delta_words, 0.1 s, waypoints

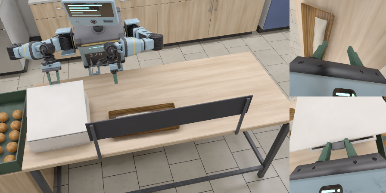R -609 1150 1274, 11 85 -52, -98 0 -19, 40. L -226 1158 1296, 6 97 -25, -21 26 94, 62. Base. Camera 1386, -2 71 70, 100 3 0

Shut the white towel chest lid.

R left 3 down 39 away 15 tipaway 4 close 6 L away 1 tipaway 0 B500501500
